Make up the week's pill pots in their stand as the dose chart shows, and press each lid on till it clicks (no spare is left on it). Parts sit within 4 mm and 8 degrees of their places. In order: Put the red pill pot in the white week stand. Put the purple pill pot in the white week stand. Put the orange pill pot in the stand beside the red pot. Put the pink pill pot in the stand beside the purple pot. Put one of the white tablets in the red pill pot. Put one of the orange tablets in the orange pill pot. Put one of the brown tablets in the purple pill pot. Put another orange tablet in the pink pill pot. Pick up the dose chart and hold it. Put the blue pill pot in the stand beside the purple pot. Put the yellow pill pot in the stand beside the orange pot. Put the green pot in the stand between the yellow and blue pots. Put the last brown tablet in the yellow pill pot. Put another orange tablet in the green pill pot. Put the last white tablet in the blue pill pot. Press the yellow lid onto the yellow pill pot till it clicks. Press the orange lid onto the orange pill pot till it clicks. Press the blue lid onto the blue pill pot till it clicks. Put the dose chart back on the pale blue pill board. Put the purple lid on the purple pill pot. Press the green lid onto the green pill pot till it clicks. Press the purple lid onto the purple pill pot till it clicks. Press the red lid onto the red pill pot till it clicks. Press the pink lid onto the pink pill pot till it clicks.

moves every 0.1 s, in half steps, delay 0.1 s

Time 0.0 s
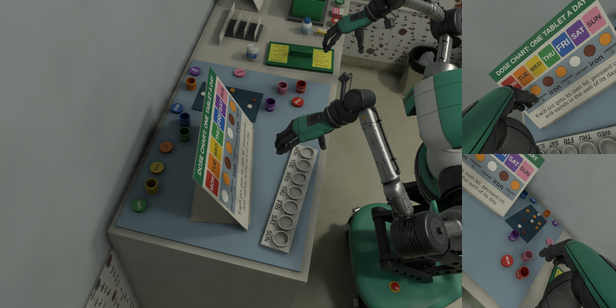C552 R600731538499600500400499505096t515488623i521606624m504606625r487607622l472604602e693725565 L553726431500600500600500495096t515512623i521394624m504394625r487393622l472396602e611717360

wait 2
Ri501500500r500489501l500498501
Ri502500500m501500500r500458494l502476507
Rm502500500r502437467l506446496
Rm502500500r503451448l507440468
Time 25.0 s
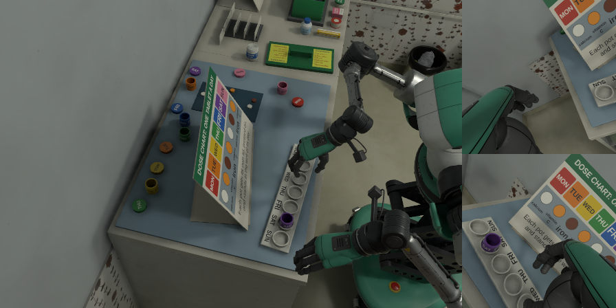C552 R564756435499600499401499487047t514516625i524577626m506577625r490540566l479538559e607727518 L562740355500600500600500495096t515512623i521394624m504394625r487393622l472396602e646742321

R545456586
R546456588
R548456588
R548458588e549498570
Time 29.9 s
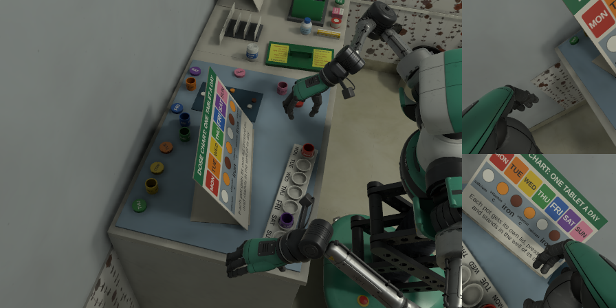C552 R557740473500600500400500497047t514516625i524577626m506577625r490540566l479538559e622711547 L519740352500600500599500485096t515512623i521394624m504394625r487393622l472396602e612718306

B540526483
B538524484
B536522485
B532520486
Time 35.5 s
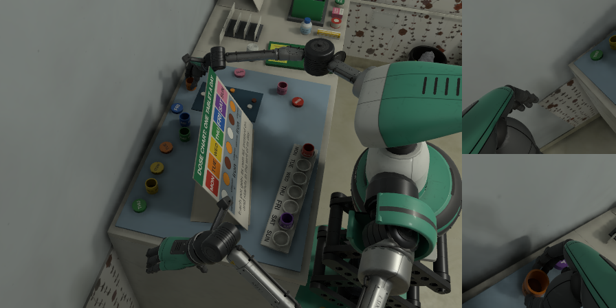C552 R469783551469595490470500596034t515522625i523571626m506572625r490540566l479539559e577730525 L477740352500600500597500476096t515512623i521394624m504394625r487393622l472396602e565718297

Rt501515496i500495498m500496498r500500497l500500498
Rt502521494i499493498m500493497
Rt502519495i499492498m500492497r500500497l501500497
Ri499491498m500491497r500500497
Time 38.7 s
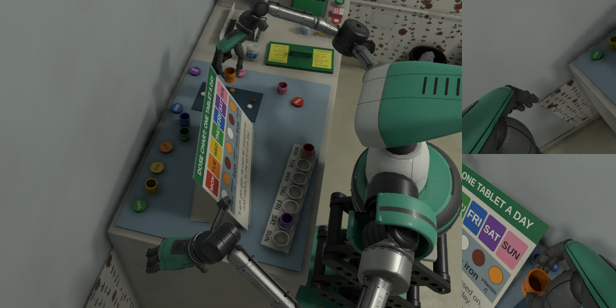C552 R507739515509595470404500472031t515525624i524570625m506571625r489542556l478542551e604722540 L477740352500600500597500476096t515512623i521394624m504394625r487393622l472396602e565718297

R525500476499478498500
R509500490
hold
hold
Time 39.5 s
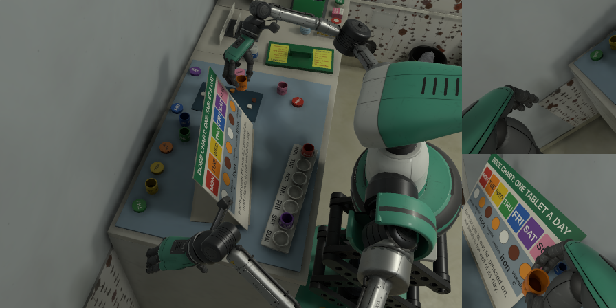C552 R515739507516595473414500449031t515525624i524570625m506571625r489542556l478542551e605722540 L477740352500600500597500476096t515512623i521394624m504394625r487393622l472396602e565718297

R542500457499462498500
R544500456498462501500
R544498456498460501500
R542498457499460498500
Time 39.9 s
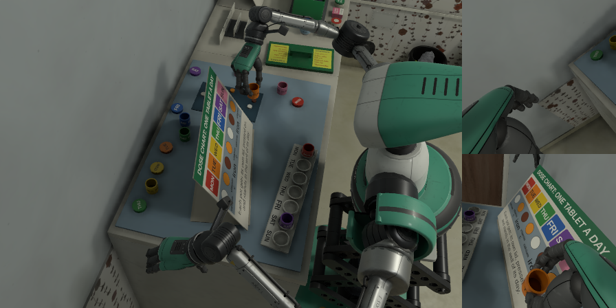C552 R524739499524595478432500427031t516525624i523570625m506571625r490543556l478542551e604723540 L477740352500600500597500476096t515512623i521394624m504394625r487393622l472396602e565718297

R544498456499460498500
R544498456500462500500e495496498
R546498456500462500500
R547498453499462498500
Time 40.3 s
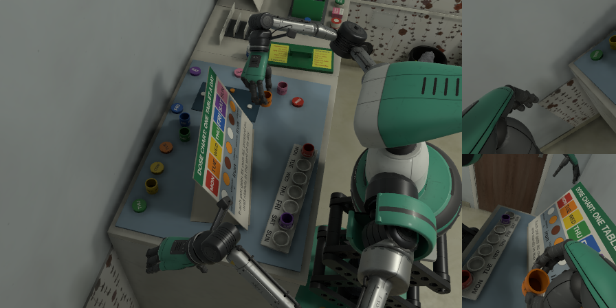C552 R533739490529595486456500410031t516525624i523570625m506571625r490543556l478542551e602724540 L477740352500600500597500476096t515512623i521394624m504394625r487393622l472396602e565718297

R547500453497460499500
R547500453498460501500
R549498452500462500500
R551500452499462498500
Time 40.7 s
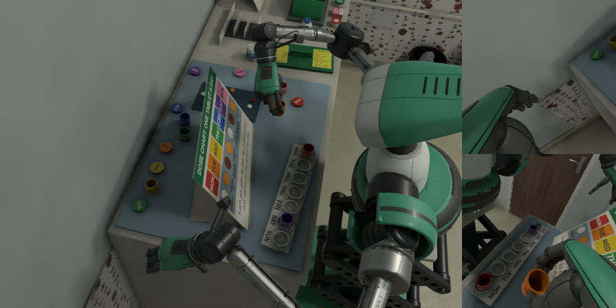C552 R544739479531595495487500401031t516525624i523570625m506571625r490543556l478542551e599724539 L477740352500600500597500476096t515512623i521394624m504394625r487393622l472396602e565718297

R552506449499462498500e480500492
R554514449500462500500e477500489
R552526449500462500500e477508489
R549538452497462499500e476516487
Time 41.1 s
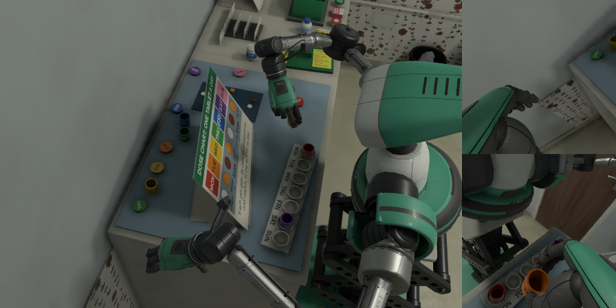C552 R555741469531595505515500401031t516525624i523570625m506571625r490543556l478542551e595724537 L477740352500600500597500476096t515512623i521394624m504394625r487393622l472396602e565718297

R544556456497462499500e476522487
R536572465498462501500
R525582476500464500500
R517584483500468500500
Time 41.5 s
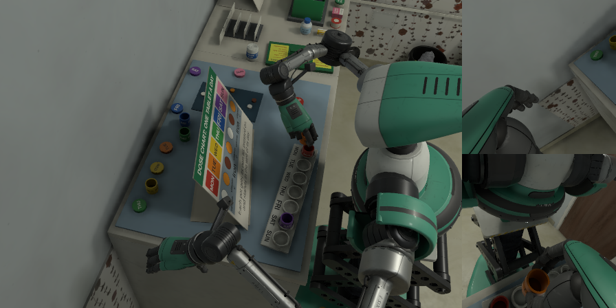C552 R563750461529595512539500408031t516525624i523570625m506571625r490543556l478542551e590729534 L477740352500600500597500476096t515512623i521394624m504394625r487393622l472396602e565718297

R511576490498474501500
R506560494498480501500
R503532497
R502510499e501496502
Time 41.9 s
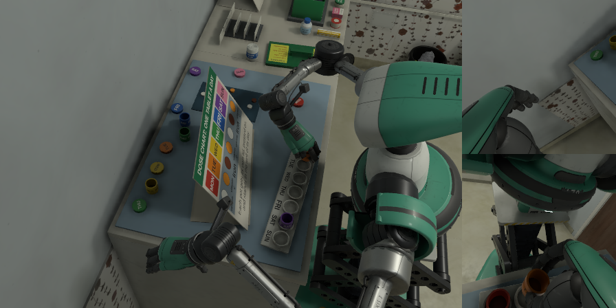C552 R566767458526595518558499419031t516525624i523570625m506571625r490543556l478542551e586736531 L477740352500600500597500476096t515512623i521394624m504394625r487393622l472396602e565718297

hold
hold
R497516503496500501500
R495534504495500504500
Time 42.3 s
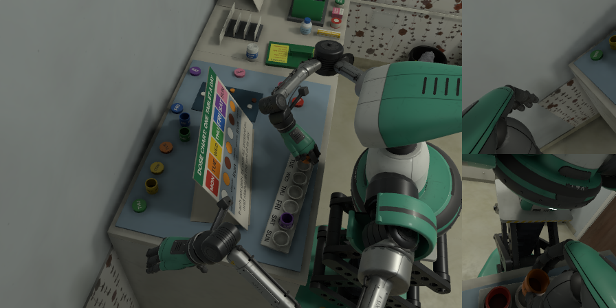C552 R567770458526595519560499420031t516525624i523570625m506571625r490543556l478542551e586736531 L477740352500600500597500476096t515512623i521394624m504394625r487393622l472396602e565718297

R497538503
R499532503498500501500
R500524500
R500518500
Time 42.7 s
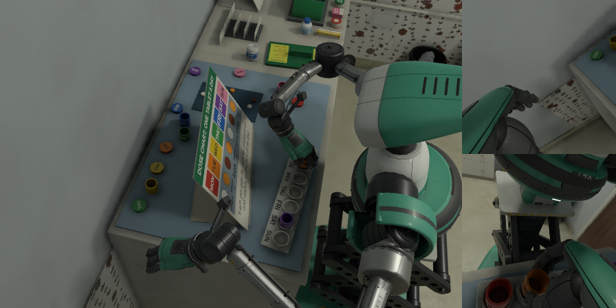C552 R566777458524596516560498420031t516525624i523570625m506571625r490543556l478542551e588739532 L477740352500600500597500476096t515512623i521394624m504394625r487393622l472396602e565718297

R500512500
R500510500t501517496
R500508500
Rt500513497i499493498m500493498
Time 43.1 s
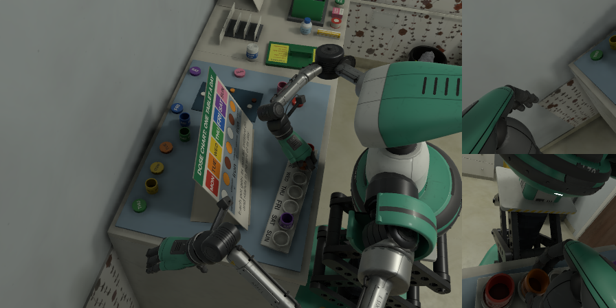C552 R566780458524596516560498420031t516525624i523570625m506571625r490543556l478542551e588740532 L477740352500600500597500476096t515512623i521394624m504394625r487393622l472396602e565718297

R500502500t500504499i500498499m500498499
Rt500499500i500501500m500501500
Ri500501500m500501500
Rt500499500i500502500m500502500
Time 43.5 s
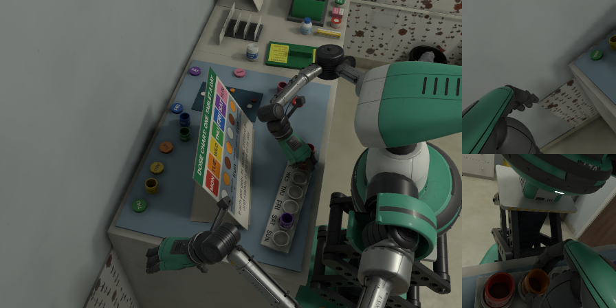C552 R566781458524596516560498420032t516524624i524571625m506572625r490543556l478542551e588741531 L477740352500600500597500476096t515512623i521394624m504394625r487393622l472396602e565718297

Rt500498500i500502500m500502500
Rt500494500i500505500m500505500r500499501l500499501
Rr500498504l500500503
Rm500502500r500499503l500499504
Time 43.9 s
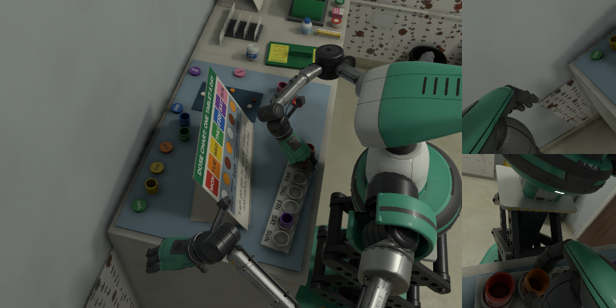C552 R565781458524596516560498420037t516522624i524573625m506574625r490543556l478542551e588741531 L477740352500600500597500476096t515512623i521394624m504394625r487393622l472396602e565718297

Rt500498500r500499506l501498506
Rr500499505l501498504
Rr500499505l500500502
Rr500500502l500500501
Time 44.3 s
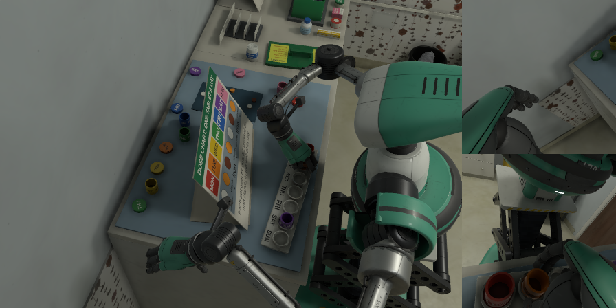C552 R565781458524596516560498420045t515517624i524577625m506577625r490540563l478540558e588741531 L477740352500600500597500476096t515512623i521394624m504394625r487393622l472396602e565718297

Rr500500502
hold
R502496499t500497500i500502500m500502500l501500501
R501476502
R499454509501502502500l501499501
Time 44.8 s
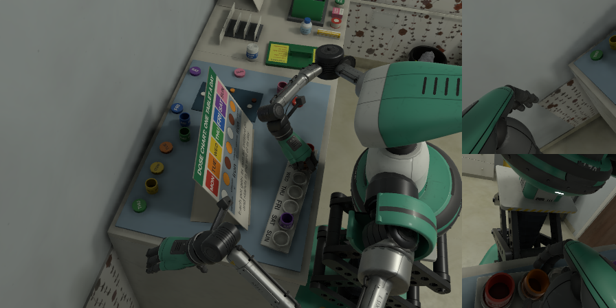C552 R566780458524596516560498420048t515516624i524578625m506578625r490540566l479540559e588741532 L477740352500600500597500476096t515512623i521394624m504394625r487393622l472396602e565718297

R495452540499512503500
R493464573497522503500
R490480595496532506500e593468545
R490492602496536508500
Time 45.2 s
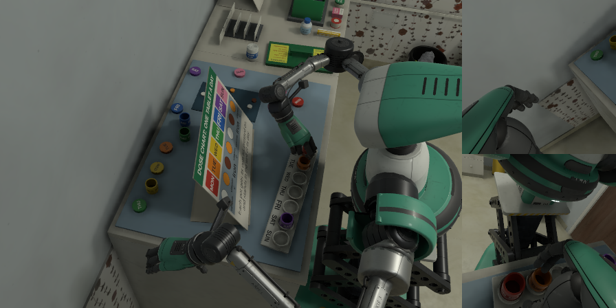C552 R564772468523597512551498414050t515514624i524579625m506579625r490540566l479539560e596736536 L477740352500600500597500476096t515512623i521394624m504394625r487393622l472396602e565718297

R491496597497536510500
R491498591499536509500
R490498584498538507500
R492498582498538507500
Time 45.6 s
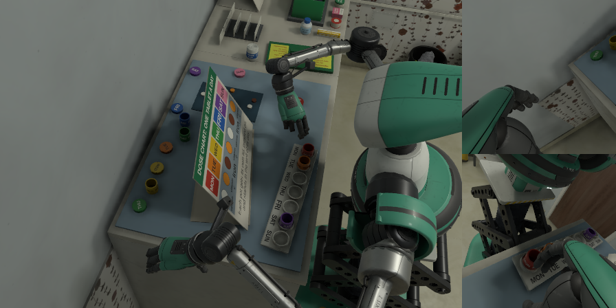C552 R562771488519598504526499403050t515514624i524579625m506579625r490540566l479539560e616731543 L477740352500600500597500476096t515512623i521394624m504394625r487393622l472396602e565718297

R492498582501536508500
R493498579502536510500
R493496579502538510500
R493496579503538508500
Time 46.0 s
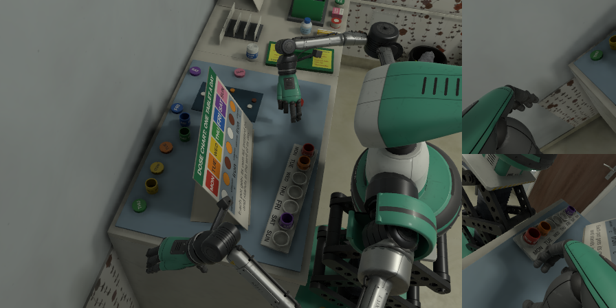C552 R560771505513599499499499400050t515514624i524579625m506579625r490540566l479539560e630726543 L477740352500600500597500476096t515512623i521394624m504394625r487393622l472396602e565718297

R491498580503536508500
R490500583503536509500
R490500589503538509500
R491500593505536509500
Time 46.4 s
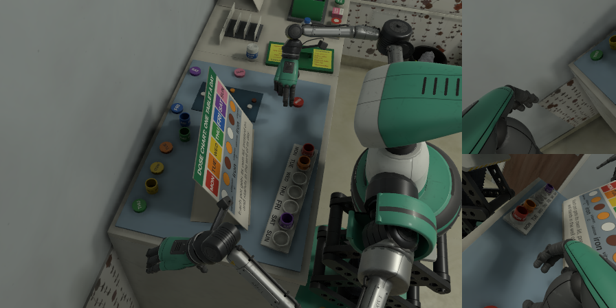C552 R558770523506600497472499404050t515514624i524579625m506579625r490540566l479539560e640723542 L477740352500600500597500476096t515512623i521394624m504394625r487393622l472396602e565718297

R491502593505534507500
R490506589505530507500
R491512576504522505500
R493514558503514503500
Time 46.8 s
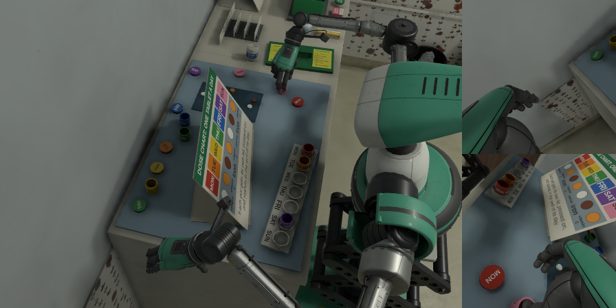C552 R556771542501600499450499413050t515514624i524579625m506579625r490540566l479539560e643721541 L477740352500600500597500476096t515512623i521394624m504394625r487393622l472396602e565718297

R495508534503508501500
hold
hold
hold
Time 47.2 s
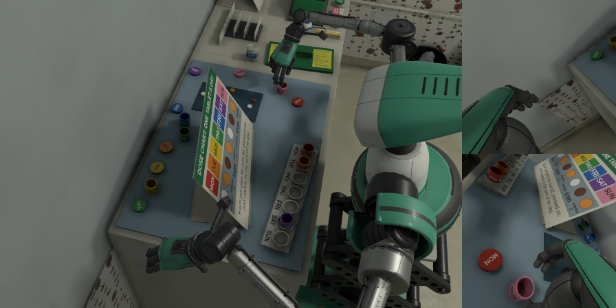C552 R555773548500600500446500416050t515514624i524579625m506579625r490540566l479539560e642721541 L477740352500600500597500476096t515512623i521394624m504394625r487393622l472396602e565718297

hold
R502516499
R502532499
R502540499
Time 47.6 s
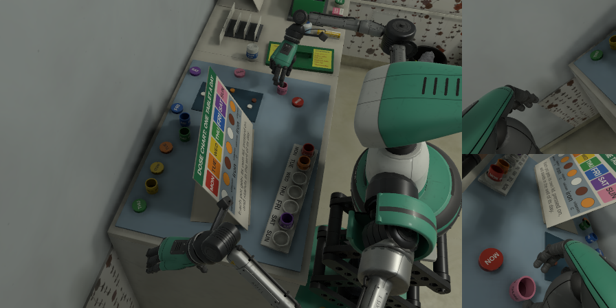C552 R555774548500600500446500416050t515514624i524579625m506579625r490540566l479539560e642721541 L477740352500600500597500476096t515512623i521394624m504394625r487393622l472396602e565718297

R500538500
R500532500
R500524500t500503500i500498500m500498500
R500514500t500509500i500492500m500492500
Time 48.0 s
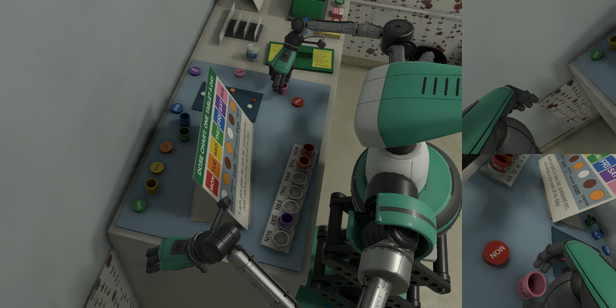C552 R555782548500600500446500416050t515514624i524579625m506579625r490540566l479539560e642722541 L477740352500600500597500476096t515512623i521394624m504394625r487393622l472396602e565718297

R500508500t500502500i500499500m500498500
Rt500506500i500498500m500498500r500500499l500500499
Rt499500500i500498500m500499500l500501500
Rt500503500i500496500m500496500
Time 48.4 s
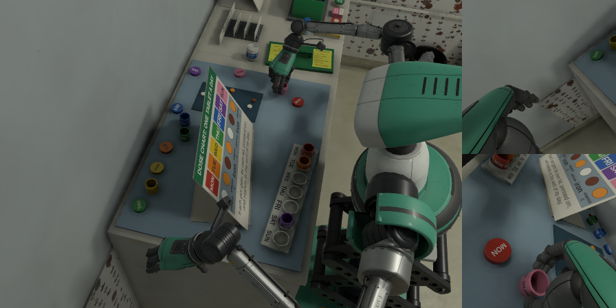C552 R555784548500600500446500416040t515520624i524575625m506575625r490540566l479539559e641722541 L477740352500600500597500476096t515512623i521394624m504394625r487393622l472396602e565718297

Rt500503500i500496500m500496500
Rt500504500i500496500m500496500
Rm500497500l500499500
Rt500506499l500499499
Rt501514497i499494499m500495498r500500497l500500497
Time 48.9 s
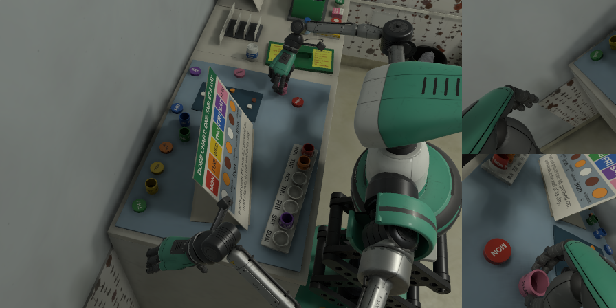C552 R555784548500600500446500416034t515522624i524571625m506571625r490540566l479540560e641722541 L477740352500600500597500476096t515512623i521394624m504394625r487393622l472396602e565718297

Rt502519495i499492498m500493497l501500497
Ri499491498m500492497r500500497l501501497
R502496499t501518496i499489498m500491498r500500497l501501498
R501474497l501501498
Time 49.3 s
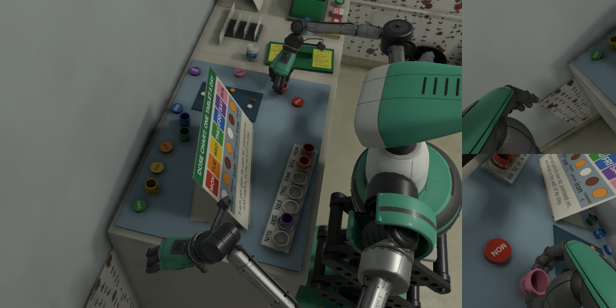C552 R555784548500600500446500416031t515525624i524570625m506570625r490540563l479539556e641722541 L477740352500600500597500476096t515512623i521394624m504394625r487393622l472396602e565718297

R500450494501496502500t501517496i498490498r500500497l500500498
R497430475501492502500t502516496i498492498m500493498l500500498
R497422450500490500500t502513497i498493498m500494498r500501497l500500498
R495442421499486498500t501511497i499494498m500495498l500501498
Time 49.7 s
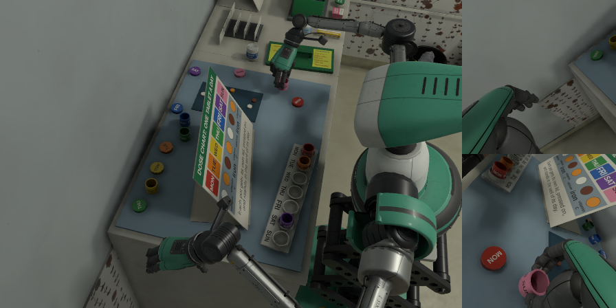C552 R555775546499600500448500414031t515524624i524570626m506569625r490540559l479540554e643721541 L477740352500600500597500476096t515512623i521394624m504394625r487393622l472396602e565718297

R493472398499482498500t501510498i499494499r500501498
R490492386500480500500m500496499r500501499l500501499
R492498386498480501500t501513497i499493498m500495498r500501499l500501499
R492498386498480501500t501514497i499493498r500501499
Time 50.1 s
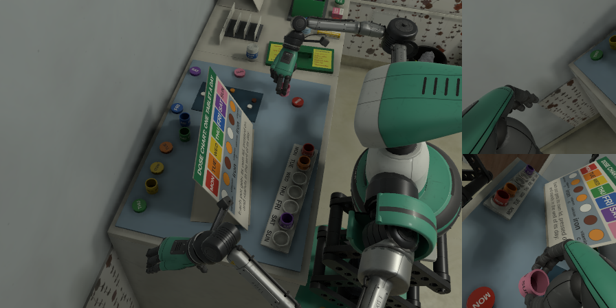C552 R554767526500600501459501409032t516523624i524570626m506569625r490541557l478541552e643721541 L477740352500600500597500476096t515512623i521394624m504394625r487393622l472396602e565718297

R492498384498478501500r499501499
R492500384498476501500r499502499
R492500386498476501500t501515496i499492498m500494498
R492498386498476501500e432520506
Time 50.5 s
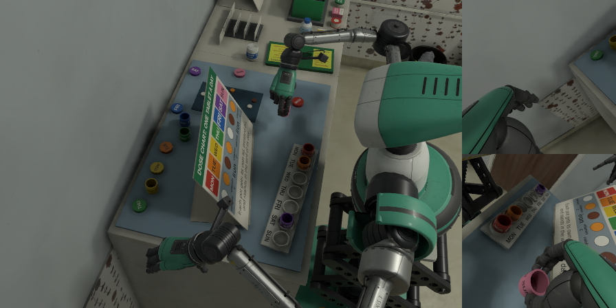C552 R552767502499600501474501403031t515524624i524570625m506569625r490542556l478542551e636724542 L477740352500600500597500476096t515512623i521394624m504394625r487393622l472396602e565718297

R492498386500474500500e422518503
R492498386500474500500t501516496
R492500384498474501500
R490498385498474501500
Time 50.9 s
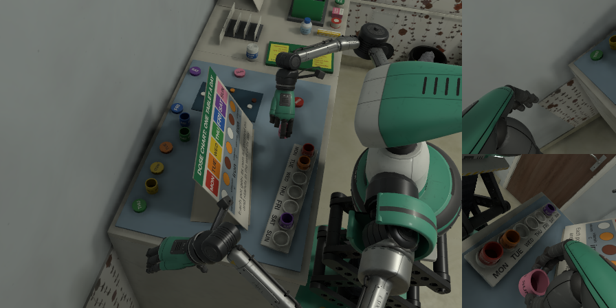C552 R550767477500600501493501400031t516524624i524570625m506569625r490543556l478542551e620728543 L477740352500600500597500476096t515512623i521394624m504394625r487393622l472396602e565718297

R490498386498474501500e394520473
R492498386498476501500e393514463
R492500386498476501500e393514452
R492500386498476501500e396512442
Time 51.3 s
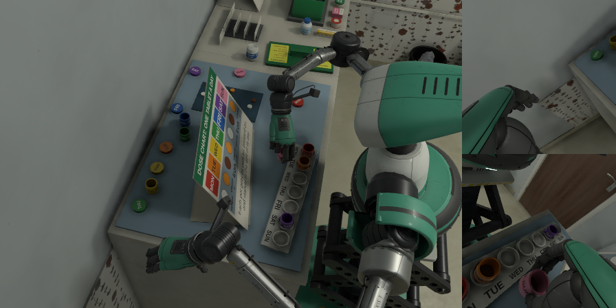C552 R548767453500600500511500401031t515524624i524570625m506569625r490543556l478542551e597733537 L477740352500600500597500476096t515512623i521394624m504394625r487393622l472396602e565718297

R492498384499478503500
R492498384499478503500
R492498386498478501500
R490500386500480500500e421498407
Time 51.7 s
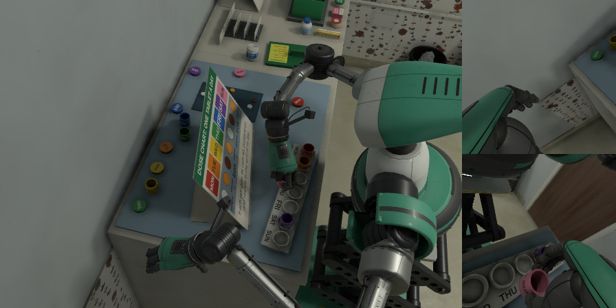C552 R546767428500600500528500404031t515524624i524570625m506569625r490543556l478542551e575735522 L477740352500600500597500476096t515512623i521394624m504394625r487393622l472396602e565718297

R490500386498484501500e431494404
R491504393498486501500e445496407
R491506405498488501500
R493512424499490503500
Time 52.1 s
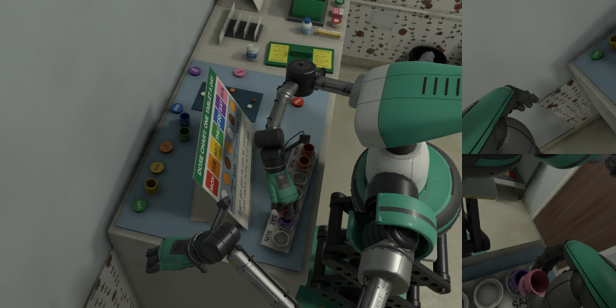C552 R545767407500600500539500408031t515524624i524570625m506569625r490543556l478542551e560734502 L477740352500600500597500476096t515512623i521394624m504394625r487393622l472396602e565718297

R496516442499494503500
R497512467498498501500
hold
hold
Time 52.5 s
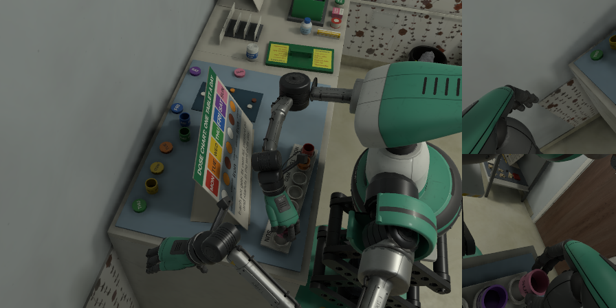C552 R543770392500600501545501411031t515524624i524570625m506569625r490543556l478542551e555735490 L477740352500600500597500476096t515512623i521394624m504394625r487393622l472396602e565718297

hold
hold
R500516500
R500532500
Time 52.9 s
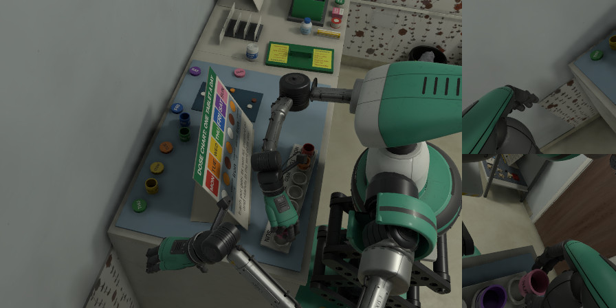C552 R543770392500600500545500411031t515524624i524570625m506569625r490543556l478542551e555735490 L477740352500600500597500476096t515512623i521394624m504394625r487393622l472396602e565718297

R501536502
R501530502
R501522502
R500518500
